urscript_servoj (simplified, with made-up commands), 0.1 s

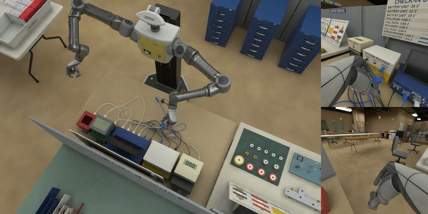R joints 117 105 -123 121 -126 54 -56, 555 -462 223, 46 26 -85, 50 -87 0, 10, tips 17 32 122, 18 70 123, 7 47 80, -11 43 71. L joints 54 85 -57 127 -143 68 -44, 594 322 161, 51 -39 -76, -60 -80 1, 0, tips 18 -40 122, 19 -65 123, 7 -48 68, -11 -47 60. Torso joints 683. Base. Camera 1135 671 1838, -36 -23 -90, -45 89 -5
right: servoj([2.0348, 1.8350, -2.1541, 2.1164, -2.2070, 0.9464, -0.9794])
right: rq_move(231)
right: set_thumb([0.017, 0.032, 0.122])
right: set_index([0.018, 0.070, 0.123])
right: set_middle([0.007, 0.047, 0.080])
right: set_ring([-0.011, 0.043, 0.071])
left: servoj([0.9449, 1.4870, -0.9972, 2.2238, -2.4958, 1.1783, -0.7606])
left: rq_move(254)
left: set_thumb([0.018, -0.040, 0.122])
left: set_index([0.019, -0.065, 0.123])
left: set_middle([0.007, -0.048, 0.068])
left: set_ring([-0.011, -0.047, 0.060])
set_torso([0.683])
set_base([0.000, 0.000, 0.0000])

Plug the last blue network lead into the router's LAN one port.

right: set_index([0.018, 0.069, 0.123])
right: set_ring([-0.010, 0.043, 0.070])
left: servoj([0.9783, 1.4358, -1.0344, 2.1537, -2.5259, 1.3761, -0.6169])
left: rq_move(255)
left: set_thumb([0.022, -0.075, 0.100])
left: set_index([0.027, -0.029, 0.095])
